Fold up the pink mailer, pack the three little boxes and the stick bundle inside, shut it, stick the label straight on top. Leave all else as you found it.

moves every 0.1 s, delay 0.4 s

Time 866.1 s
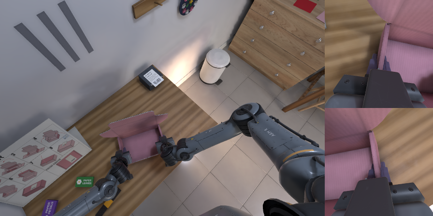C568 R497727291483583553595500531013e574628289 L441727273482583552595500533014e397630193

R500500500500500500500
hold
hold
L498503502
hold
R499500500500500500521 L498503502502500501490
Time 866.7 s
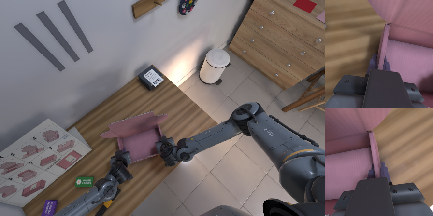C568 R497727291483583553595500531013e574627289 L441727273483583553595499532014e396630193

hold
hold
hold
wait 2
R502496496502500500500
R504486489
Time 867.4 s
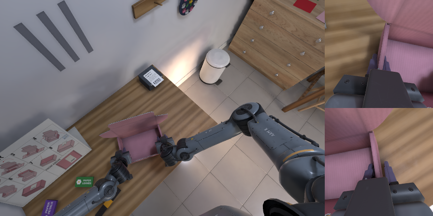C568 R496726291483583553595500531034e574627289 L441727273482583553595499532013e397630193

R507472483501500501526
R511458482
R512452490499494501500
R510451505497482504500e533456528
R507453517495471507500e544440529
